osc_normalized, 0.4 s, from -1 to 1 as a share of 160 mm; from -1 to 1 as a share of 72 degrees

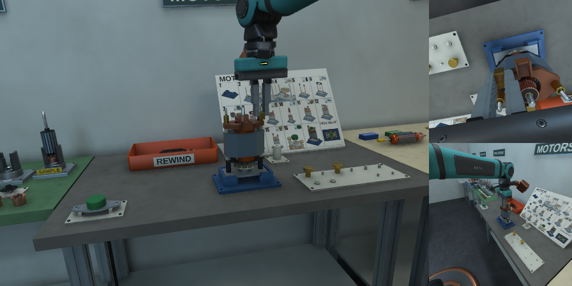R 643 -19 196, 0 0 -100, 31 95 0, 12. Base. Camera 110 379 313, 86 -43 -28, -47 -88 -6

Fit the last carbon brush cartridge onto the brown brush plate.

[0.045, 0.087, 0.016, 0.000, 0.000, 0.000, 1.00, 0.000, 0.000, 0.000]
